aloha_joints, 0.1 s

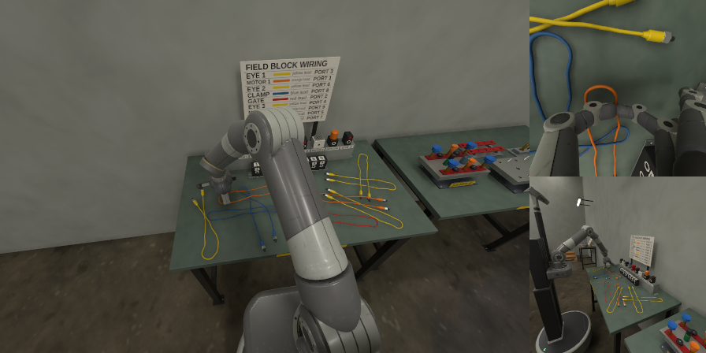R joints -13 47 17 94 -46 38 34, 656 250 29, 24 -1 -97, 96 16 23, 0, tips 0 -13 159, 30 107 171, 0 6 161, -30 107 170. Torso joints 796. Base. Head -8 47. Camera 18 146 815, 67 -9 -73, -14 -99 0
[-0.227, 0.824, 0.297, 1.642, -0.795, 0.657, 0.597, 0.00, 0.000, -0.013, 0.159, 0.030, 0.107, 0.171, 0.000, 0.006, 0.161, -0.030, 0.107, 0.170, 0.796, 0.000, 0.000, 0.000, -0.138, 0.822]

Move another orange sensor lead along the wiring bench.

[-0.233, 0.815, 0.289, 1.652, -0.799, 0.644, 0.612, 0.00, 0.000, 0.003, 0.148, 0.030, 0.104, 0.172, 0.000, -0.018, 0.143, -0.030, 0.099, 0.175, 0.796, 0.000, 0.000, 0.000, -0.138, 0.822]
